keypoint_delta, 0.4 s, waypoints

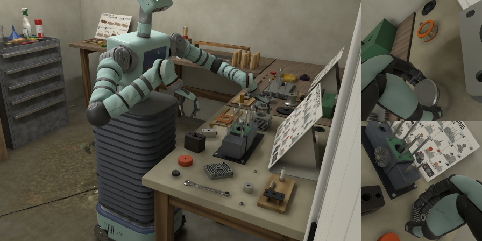R 44 501 1192, 0 100 0, 99 0 -10, 23, tips 12 21 105, 18 57 105, 4 57 105. L 452 662 1604, 0 100 0, -100 0 -7, 41, tips 13 -12 104, 17 -65 105, 4 -66 105. Base. Camera 694, 1 41 91, 100 -3 0

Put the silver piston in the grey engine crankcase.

R500500500t500500500i500500500m500500500 L500487500518500500482499498t501483498i500512498m500507499
